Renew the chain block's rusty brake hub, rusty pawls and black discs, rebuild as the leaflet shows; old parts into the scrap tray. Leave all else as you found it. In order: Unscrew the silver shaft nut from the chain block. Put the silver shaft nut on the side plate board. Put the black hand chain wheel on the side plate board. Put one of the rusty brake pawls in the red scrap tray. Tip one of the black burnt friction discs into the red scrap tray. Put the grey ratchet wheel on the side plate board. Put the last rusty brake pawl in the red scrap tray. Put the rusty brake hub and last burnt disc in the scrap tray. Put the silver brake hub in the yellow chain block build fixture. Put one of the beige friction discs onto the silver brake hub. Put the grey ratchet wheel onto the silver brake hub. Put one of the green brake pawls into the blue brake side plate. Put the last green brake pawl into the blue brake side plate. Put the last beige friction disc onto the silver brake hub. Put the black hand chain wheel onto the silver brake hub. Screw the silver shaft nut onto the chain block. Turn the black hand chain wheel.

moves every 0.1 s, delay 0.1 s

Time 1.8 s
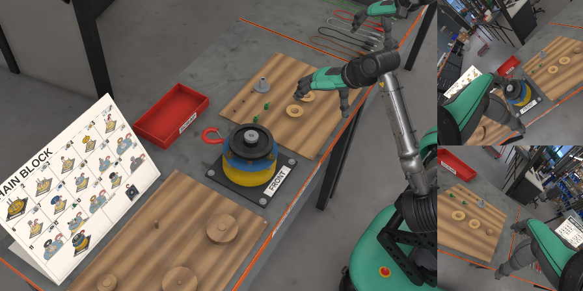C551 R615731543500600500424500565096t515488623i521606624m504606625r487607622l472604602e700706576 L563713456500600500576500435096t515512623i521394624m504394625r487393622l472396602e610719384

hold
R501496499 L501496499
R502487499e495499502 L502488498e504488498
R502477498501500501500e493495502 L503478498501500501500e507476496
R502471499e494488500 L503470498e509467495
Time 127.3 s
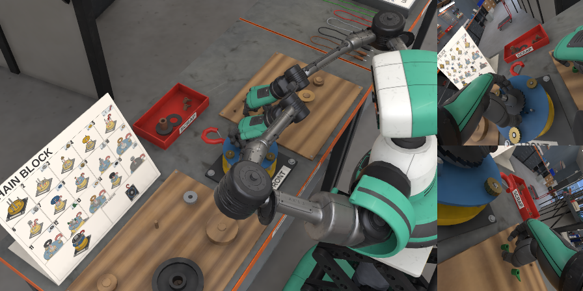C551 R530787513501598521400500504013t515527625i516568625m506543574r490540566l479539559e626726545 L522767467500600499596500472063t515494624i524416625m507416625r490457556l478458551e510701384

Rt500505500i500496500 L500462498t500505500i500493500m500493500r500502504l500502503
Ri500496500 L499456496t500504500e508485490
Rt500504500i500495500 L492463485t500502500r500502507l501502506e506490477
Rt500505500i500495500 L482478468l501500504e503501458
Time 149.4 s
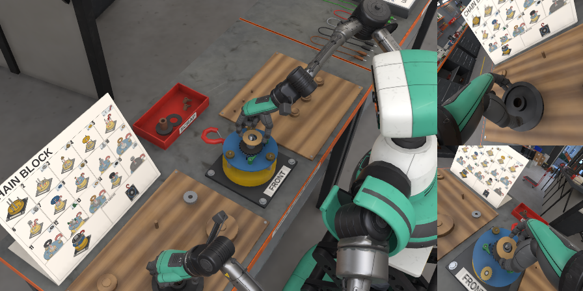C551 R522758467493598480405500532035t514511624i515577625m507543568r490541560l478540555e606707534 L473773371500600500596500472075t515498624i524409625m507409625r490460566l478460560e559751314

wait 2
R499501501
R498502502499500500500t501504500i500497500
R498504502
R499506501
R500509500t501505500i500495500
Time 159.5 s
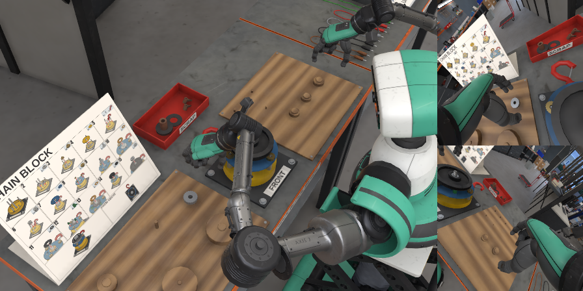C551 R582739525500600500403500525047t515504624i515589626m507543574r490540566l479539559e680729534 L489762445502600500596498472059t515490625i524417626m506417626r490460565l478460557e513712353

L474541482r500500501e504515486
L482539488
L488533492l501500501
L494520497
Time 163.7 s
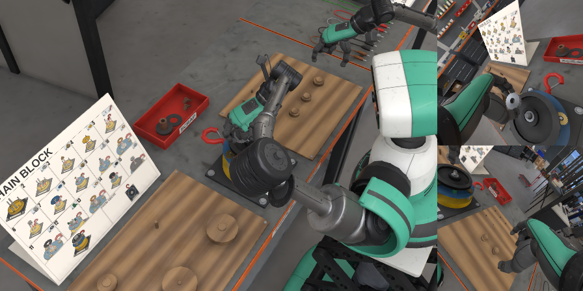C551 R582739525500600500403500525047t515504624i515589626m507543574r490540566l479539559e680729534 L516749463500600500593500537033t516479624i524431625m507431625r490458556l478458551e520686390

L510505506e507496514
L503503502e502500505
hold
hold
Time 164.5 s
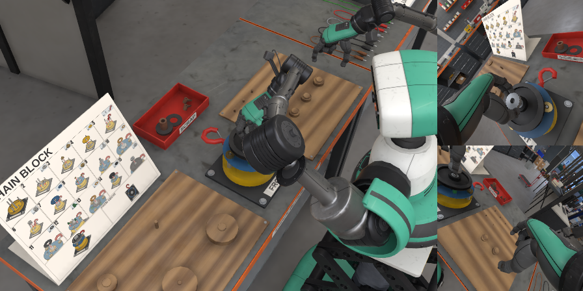C551 R582739525500600500403500525047t515504624i515589626m507543574r490540566l479539559e680729534 L522751467500600500590500543033t516479624i524431625m507431625r490458556l478458551e525682398

L500500500
L500501500499500500500
L500503500
L500505500
L500508500
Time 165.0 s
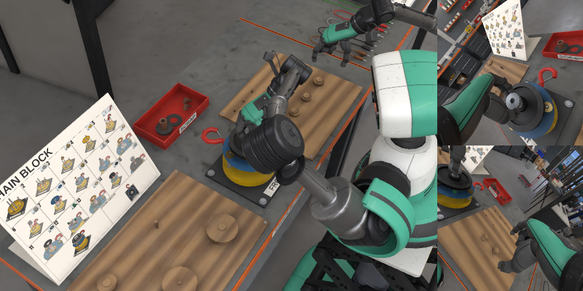C551 R582739525500600500403500525047t515504624i515589626m507543574r490540566l479539559e680729534 L522752467500600499590501543033t516479624i524431625m507431625r490458556l478458551e525683398

L500508499
L500505499
hold
hold
L500501500500512500500
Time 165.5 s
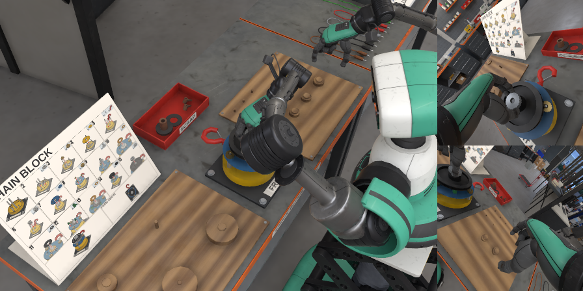C551 R582739525500600500403500525047t515504624i515589626m507543574r490540566l479539559e680729534 L522755467500600499590501543033t516479624i524431625m507431625r490458556l478458551e524684399

L500501500500525500500
L500501500500541500500e490503467
L500501500500552500500
L500501500500558500500e484516446
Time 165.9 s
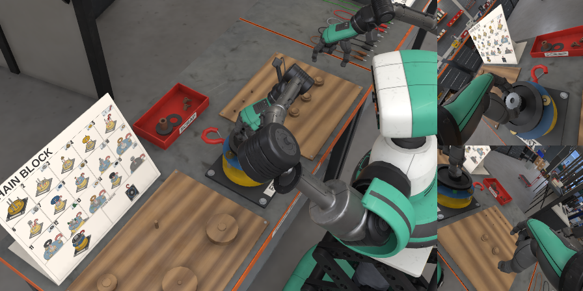C551 R582739525500600500403500525047t515504624i515589626m507543574r490540566l479539559e680729534 L522755467500600499599500515033t516479624i524430625m507431625r490458556l478458551e522684392

L500502500500560500500
L501502500500560500500e486530445
L501502500500560500500
L501502500500557500500
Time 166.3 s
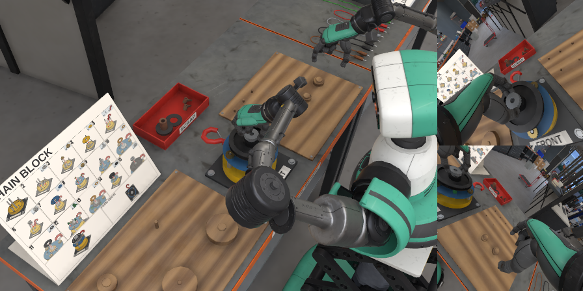C551 R582739525500600500403500525047t515504624i515589626m507543574r490540566l479539559e680729534 L522755467500600499579500439033t516479624i524430625m507431625r490458556l478458551e516693371

L502502500500555500500e493531472
L502502500500553500500
L502502500500553499500e488535496
L502502499500553499500e485538509
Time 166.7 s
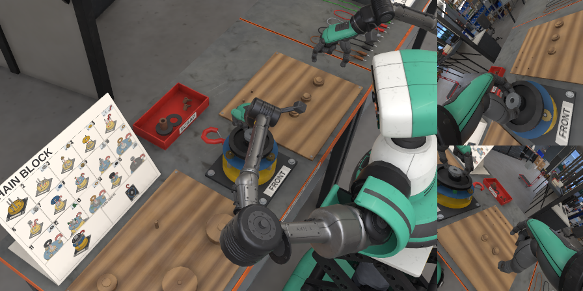C551 R582739525500600500403500525047t515504624i515589626m507543574r490540566l479539559e680729534 L522755467498600500515500401033t516478624i524430625m507431625r490458556l478458551e513704359

L502502499500555499500
L502502499500557499500
L502502498500559499500
L502502498499560499500e491512548
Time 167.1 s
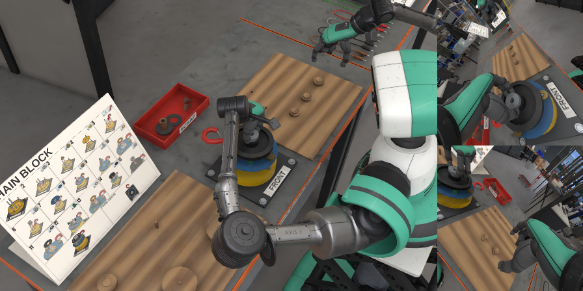C551 R582739526500600500403500525047t515504624i515589626m507543574r490540566l479539559e680729534 L522755468499600501445500417033t516479624i524430625m507431625r490458556l478458551e507716366

L502502498499561499500
L502501498499561500500e499503556
L502501498499561500500e504497555
L501501498499558500500e508493550
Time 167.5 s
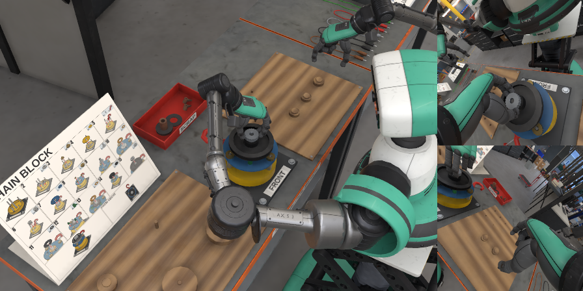C551 R582739526500600500403500525047t515504624i515589626m507543574r490540566l479539559e680729534 L522755468500600502401500483033t515479624i524431625m507431625r490458556l478458551e505720385

L501501498499551500500
L501501498499539500500e509492530
L501501498499522500500
hold
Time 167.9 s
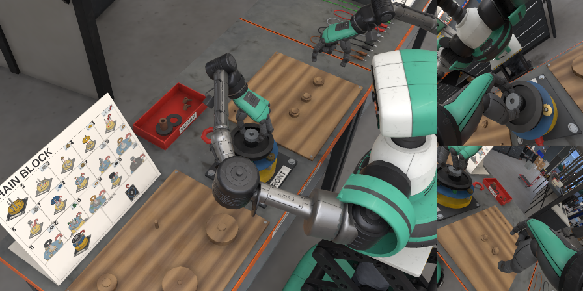C551 R582739526500600500403500525047t515504624i515589626m507543574r490540566l479539559e680729534 L523755467501600501413500550033t516480624i524431625m507432625r490458556l478458551e508718401

hold
hold
L500501498499498501500t501489498i499505499m500504499
L499501497499495501500t500498500i500501500m500501500
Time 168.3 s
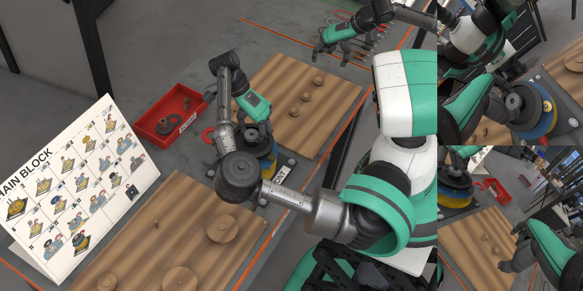C551 R582739526500600500403500525047t515504624i515589626m507543574r490540566l479539559e680729534 L523755467501600501417500556033t516480624i524431625m507432625r490458556l478458551e508717403

L499501497499486501500t500501500i500499500m500499500
L499501498500474500500t501501500i500498500m500498500
L500501499500459500500t501501500i500497500m500498500e493499467
L500500499500448500500t501502500i500497500m500498500
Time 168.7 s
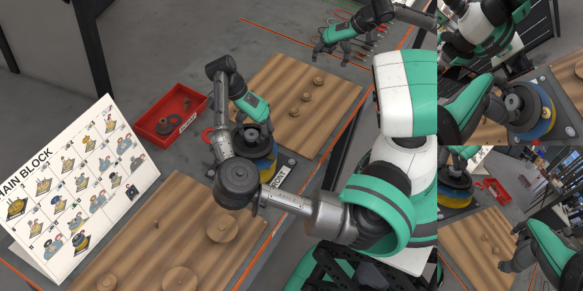C551 R582739525500600500403500525047t515504624i515589626m507543574r490540566l479539559e680729534 L522756467500600500406500534038t516482624i524430625m507430625r490458556l478458551e507717399

L501499499501442500500t500503500i500497500m500497500e495497447
L501498500501441499500t500501500
L501499500501441499500e503495445
L501499500501440499500t500498500i500498500m500498500r500500503l501502503
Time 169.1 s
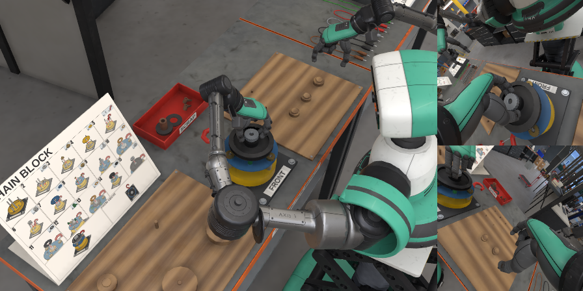C551 R582739525500600500403500525047t515504624i515589626m507543574r490540566l479539559e680729534 L523756467499600499409499458043t516484624i524427625m507427625r490458556l478458551e505716380

L501499501501440500500t499498500i500498500m500498500r500501504l500501503e511488452
L501499501501441500500r500501503l500502505
L501499501502443500500r500503504l500501504e515477472
L500498501502446500500r500502504l501501504
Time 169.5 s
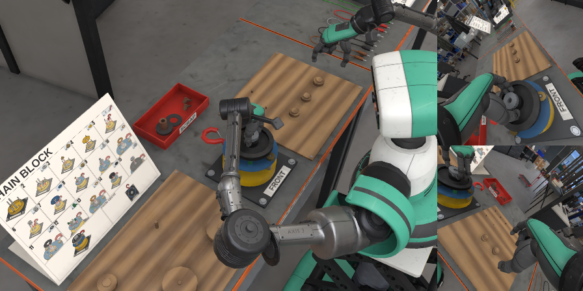C551 R582739525500600500403500525047t515504624i515589626m507543574r490540566l479539559e680729534 L523756467500600499468499405043t515482624i524425625m507425625r490459560l478460555e509712363

L500498501501448501500l501501503e513470495
L500499501501448501500r500500502l500500502
L500499502501447501500r500500502l500500501e511466520
L499499502501444500500
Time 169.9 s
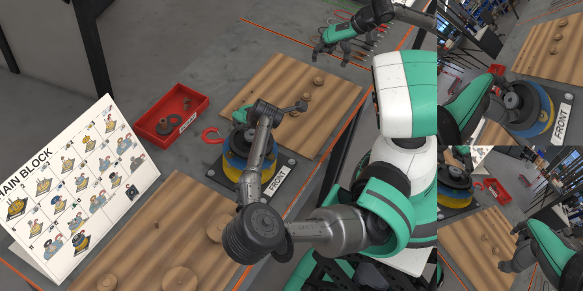C551 R582739525500600500403500525047t515504624i515589626m507543574r490540566l479539559e680729534 L523756467500600500538500408043t515482624i524425625m507424625r490461564l479461559e514701360

L499499501500441501500r500499501e513462545
L499498501500440501500r500499501
L499498501500441501500e519469557
L499498501500441501500
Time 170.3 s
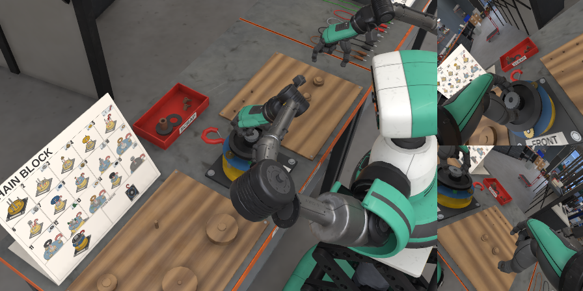C551 R582739525500600500403500525047t515504624i515589626m507543574r490540566l479539559e680729534 L522755467501600500593499462043t515482624i524425625m507424625r490460566l479461559e518688375

L499499500499444501500
L500499500499450500500e518489546
L500499500499462500500
L500498500500480501500
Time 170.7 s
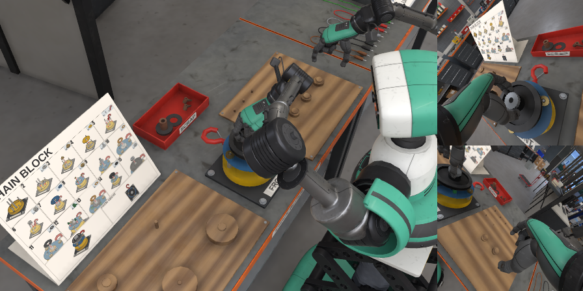C551 R582739526500600500403500525047t515504624i515589626m507543574r490540566l479539559e680729534 L522755467501600500594499534043t515482624i524425625m507424625r490460566l479461559e525682395

hold
hold
hold
hold
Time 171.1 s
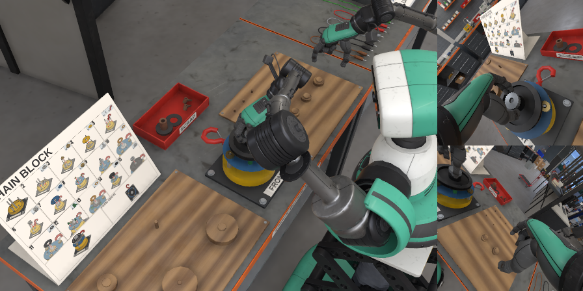C551 R582739525500600500403500525047t515504624i515589626m507543574r490540566l479539559e680729534 L522755467500600501590500543043t515482624i524425625m507424625r490460566l479461559e527681399

Lt500495500i500504500m500505500
hold
Lt500495500i500504500m500505500
Lt499500500i500504500m500501500
Li500505500
Lt500494499i500502500m500504499
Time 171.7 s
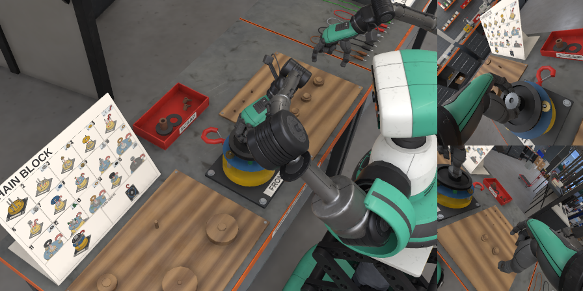C551 R582739525500600500403500525047t515504624i515589626m507543574r490540566l479539559e680729534 L522755467500600500590500543036t515479625i524429625m507428626r490460566l479461559e527681399

Lt501487497i499503499m499507498r500500497l500500498
Lt501486497i499504499l501500497
L500500500500509500500t501486497i499505499m500507498r500500497e501498494
L500500500500530500500t501487498i500506499r500500497l501499498
L500500500500548500500r500500497l500500498e488503460
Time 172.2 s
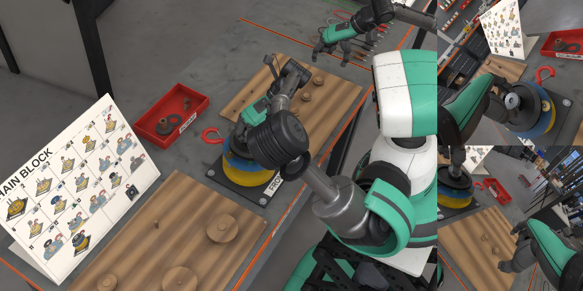C551 R582739526500600500403500525047t515504624i515589626m507543574r490540566l479539559e680729534 L522755468500600500592500540033t515477624i523429625m506429626r490460563l479461557e527680398

L500500500500555500500m500508498r500500497l500500498
L501500500500556500500t501485497i499507499r500500497l500500498e483516448
L501501500500556500500t501483496i499507498m500509497l500499498
L501501500500557500500t501482496i499508498r500499498l500499498e484530448
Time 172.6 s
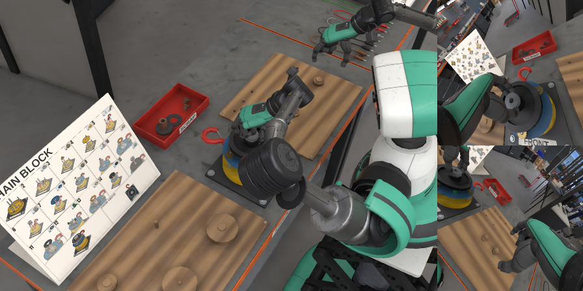C551 R582739525500600500403500525047t515504624i515589626m507543574r490540566l479539559e680729534 L522755467500600500596500471033t515477625i524430625m506429626r491460559l479460554e521684381

L501501500500557500500l500499498
L501501499500556500500r499499499
L502501499500553500500r499499499l500499499
L502501500500551500500
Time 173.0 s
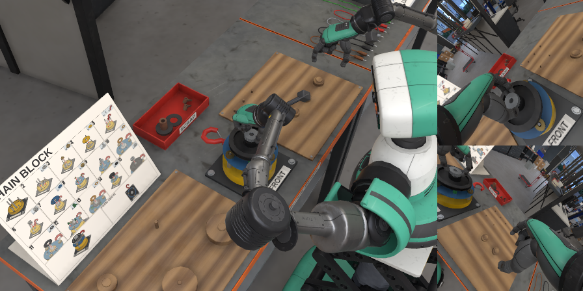C551 R582739525500600500403500525047t515504624i515589626m507543574r490540566l479539559e680729534 L522755467500600500548500412033t515477624i524430625m506429625r490459557l478459552e515697362

L502501500500552500500e486537497
L501501499499553499500t503482495r500499499
L501501499499555499500
L502501499499557499500
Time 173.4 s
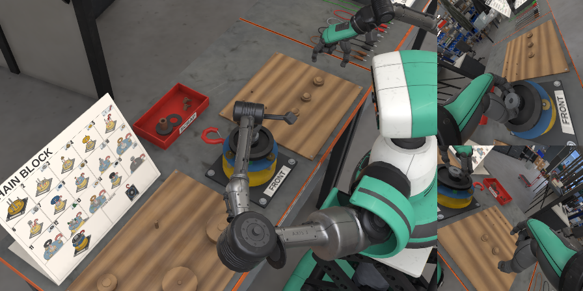C551 R582739525500600500403500525047t515504624i515589626m507543574r490540566l479539559e680730534 L522755467499600500479500402032t514477624i524430625m506429625r490458557l478458551e510710360

L502500499500558499500
L502500498499558499500
L502500499499558499500e494508552
L502500499499558500500
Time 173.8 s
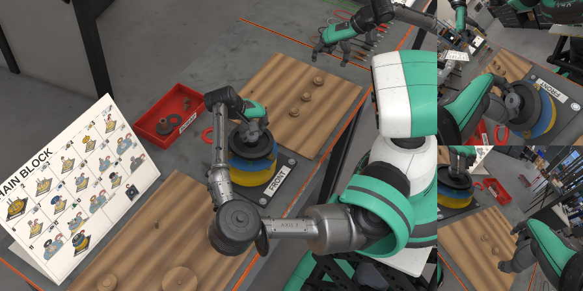C551 R582739525500600500403500525047t515504624i515589626m507543574r490540566l479539559e680730534 L522755467499600501417500445033t515477624i524430625m506429625r490458556l478458551e506717374

L502500499499558500500e504495552
L501500499498556501500
L501499499498551501500e509495545
L501500499498542500500
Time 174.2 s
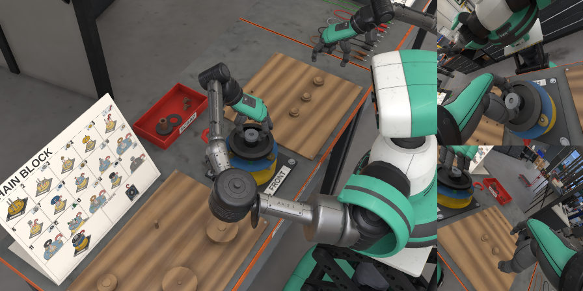C551 R582739526500600500403500525047t515504624i515589626m507543574r490540566l479539559e680729534 L522755467500600501402500519033t516478624i524431625m506430625r490458556l478458551e506717394

L501499499499526500500
L501499498499511501500
hold
Lt500482496r500499499
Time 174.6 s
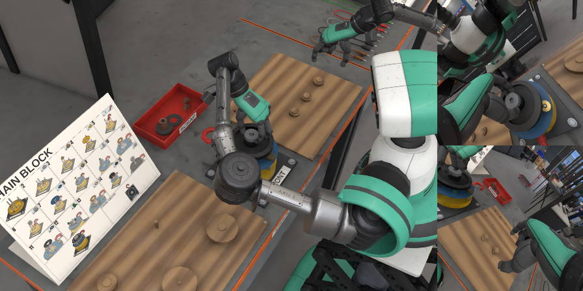C551 R582739526500600500403500525047t515504624i515589626m507543574r490540566l479539559e680730534 L522756467501600501417500556033t517478624i524431625m506430625r490458556l478458551e508717403

hold
L501499499499499500500t500491498i499503499m500504499
L501499498499497500500t501500500i500500501m500501500r500501500
L501499498499490500500t500501500i500499500m500499500e499496492
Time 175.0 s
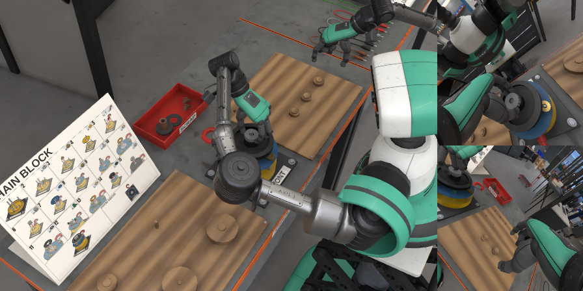C551 R582739526500600500403500525047t515504624i515589626m507543574r490540566l479539559e680729534 L522755467501600500417500555034t516479624i524431625m506430625r490457556l478458551e508717403

L501500499500481501500t500501500i500498500m500498500
L500500499500467501500t501501500i500497500m500497500
L501500499500454500500t501501500i500497500m500497500e492502462
L500499499500444500500t501502500i500497500m500497500
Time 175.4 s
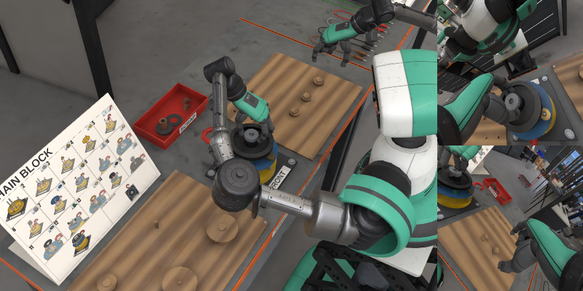C551 R582739525500600500403500525047t515504624i515589626m507543574r490540566l479539559e680729534 L522756467500600500403500526039t516482625i524428625m506428625r490458556l478458551e507717398

L501499499501441500500e497496444
L501499499501440500500t500501500i500498500m500498500r500501502l500501501
L502498500501440500500t499499500r500501503l500500503e505492446
L501500500501440499500i500499500r500501507l500501503
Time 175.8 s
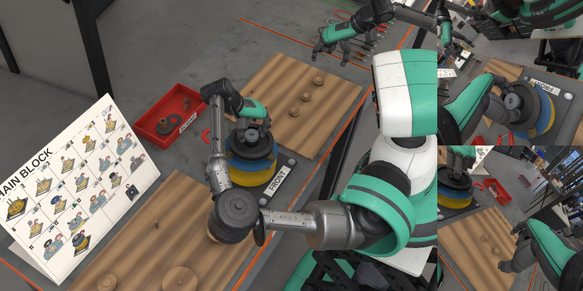C551 R582739525500600500403500525047t515504624i515589626m507543574r490540566l479539559e680729534 L522756467499600499414499449043t516483625i524425625m506425625r490459557l478459552e506716378

L500499501501441500500t499499500l501503504e512486458
L500500501501442500500l501502505e515477467
L501499501501445500500r500500502
L501498501502447500500r500500502e514472489
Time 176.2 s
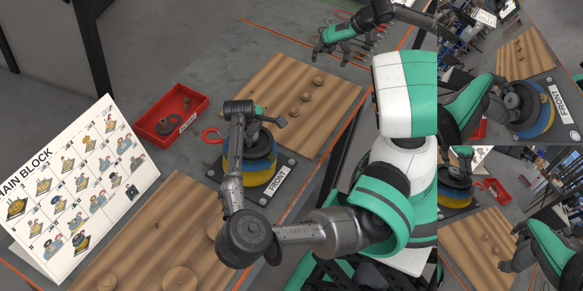C551 R582739525500600500403500525047t515504624i515589626m507543574r490540566l479539559e680729534 L522756467500600499477499403043t516482625i524425625m506424625r490460563l479461557e510710362

L500499501501448501500r500500502l500500502
L500499502501448501500r500500502
L499499502501445501500e510466526
L499499501501442501500
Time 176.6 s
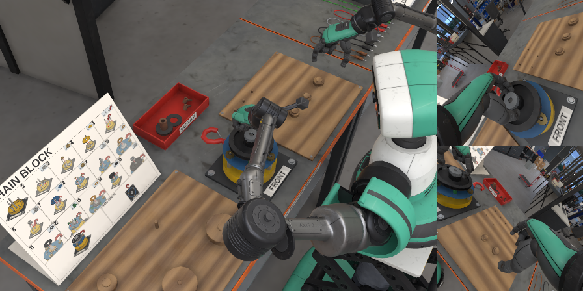C551 R582739525500600500403500525047t515504624i515589626m507543574r490540566l479539559e680729534 L523756467501600500546499411043t515482625i524425625m506424625r490460566l478461560e514700361

L499499501500441501500e516461549
L499499501500441501500
L498498500500440501500e520473558
L498498500500441501500
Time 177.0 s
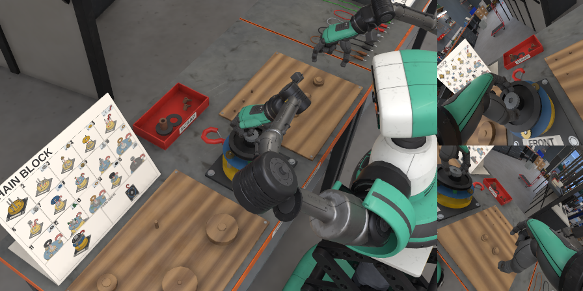C551 R582739525500600500403500525047t515504624i515589626m507543574r490540566l479539559e680729534 L522756468501600501596499471043t515482625i524425625m506424625r490460566l478461560e520686378

L498498499499446501500
L499499499499455500500e517492540
L500500499499471500500
hold
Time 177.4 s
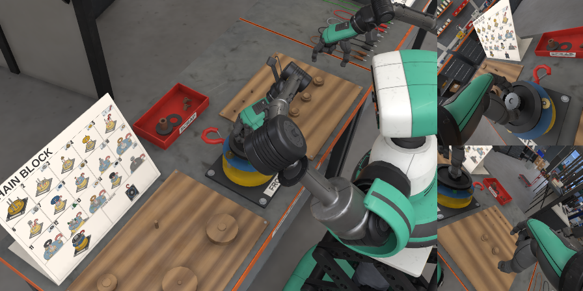C551 R582739526500600500403500525047t515504624i515589626m507543574r490540566l479539559e680729534 L522756467501600501592499539043t515482625i524425625m506424625r490460566l478461560e526681396

hold
hold
hold
Lt500495500i500505500m500505500
hold
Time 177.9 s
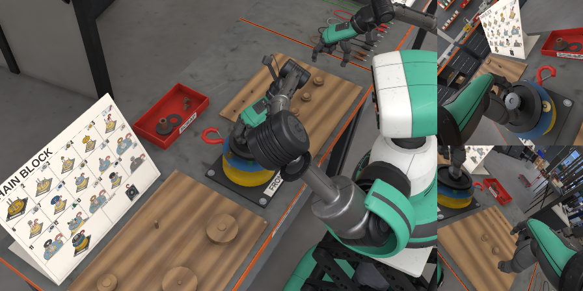C551 R582739525500600500403500525047t515504624i515589626m507543574r490540566l479539559e680729534 L522756467500600500590500543043t515482625i524425625m506424625r490460566l478461560e527680399

L500499500t499495500i500505500m500505500
Lt499500500i500505500m500505500
Lt500496499i500501499m500502499
Lt501489498i499504499m500504498r500500498l500500498
Lt501482496i499506499m500506498r500500497l501500497
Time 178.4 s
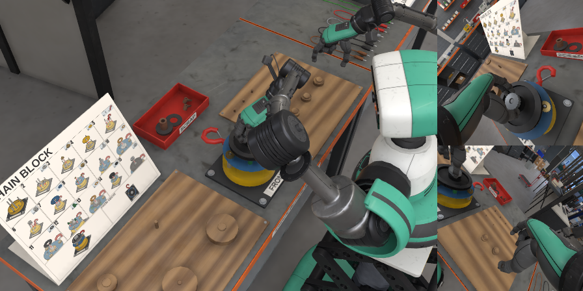C551 R582739525500600500403500525047t515504624i515589626m507543574r490540566l479539559e680729534 L522756467500600500590500543036t515480625i524430625m506430626r490460566l478461560e527680399

Lt501481496i499507499m500507498
L500499500500509500500i499508499m499509498r500500497l501499497
L500499500500530500500t501482496i499509498m499509497r500500497e495498477
L500499500500548500500l501500498
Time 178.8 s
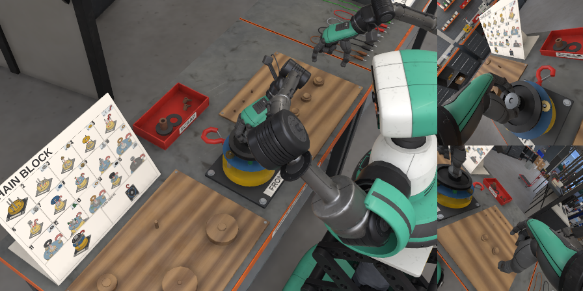C551 R582739526500600500403500525047t515504624i515589626m507543574r490540566l479539559e680729534 L522756468500600500592500540033t515478624i524430625m506429625r490460563l479461557e527680398

L501499499500556501500r500500497l500500498
L501499500500556500500e482517447
L501500500500556500500r500499497l500500498
L501500500500557500500e484529446
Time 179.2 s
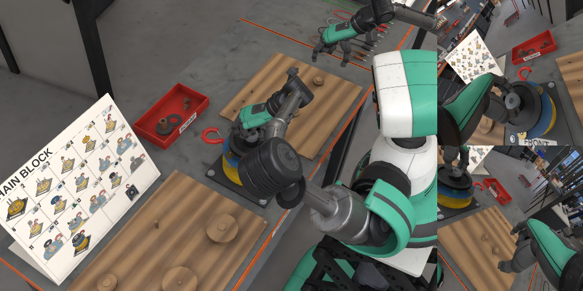C551 R582739525500600500403500525047t515504624i515589626m507543574r490540566l479539559e680729534 L522756468500600499596500471033t516478624i524431625m506430625r490460559l479460554e521684381

L501500499500557500500l500499498
L501500499500556500500r499499498
L501500499500553499500e490533472
L501500499500551499500
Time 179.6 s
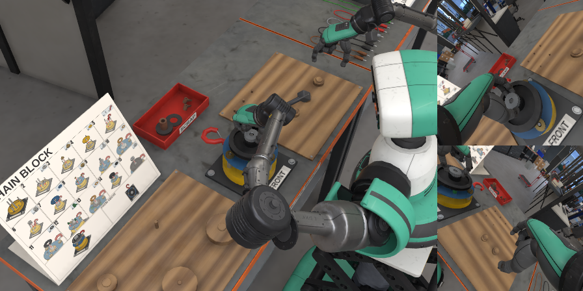C551 R582739525500600500403500525047t515504624i515589626m507543574r490540566l479539559e680729534 L522756467499600499548499412033t516478624i524430625m505430625r490459557l479460552e516696363

L501500499500550499500t500483496r500498499l500499499e485539495
L501500498500551499500
L500500498500554499500
L501500498500556499500
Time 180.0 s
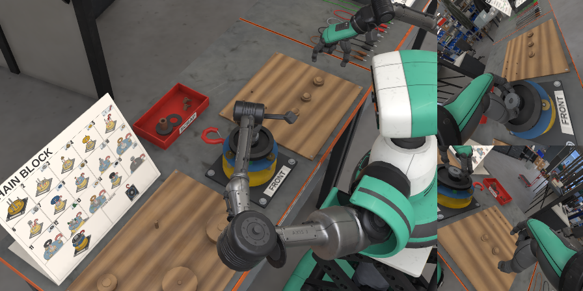C551 R582739525500600500403500525047t515504624i515589626m507543574r490540566l479539559e680730534 L522756467499600500480499402033t515477624i524430625m505429625r490457556l478458551e511710360

L501500498500557499500
L501500499500558500500
L500499499500558500500e494507550
L500499499499557500500
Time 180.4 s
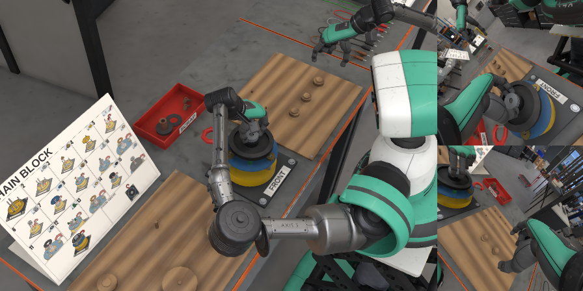C551 R582739526500600500403500525047t515504624i515589626m507543574r490540566l479539559e680729534 L522756467500600500417500444032t515477624i524431625m505429625r490457556l478458551e506717373

L500499499499557501500e503498552
L500499499499556501500e507493550
L501499499499551501500
L501499499499543501500e509495534
